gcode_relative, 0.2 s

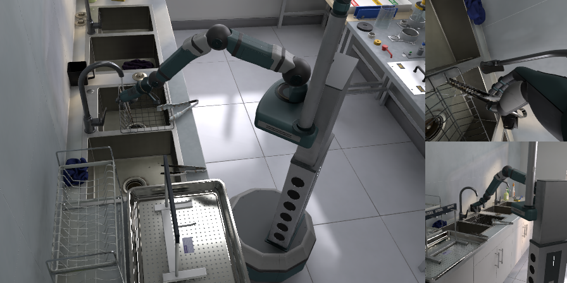R 756 240 114, 44 -26 -86, 62 78 8, 17, tips 15 29 125, 25 59 126, 6 63 125. Base. Camera -249 1372 1376, 30 -64 -71, -87 -49 7

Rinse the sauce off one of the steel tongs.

G91 G1 X0.2 Y1.3 Z-0.3 A0.0 B0.0 C0.0 S1.7
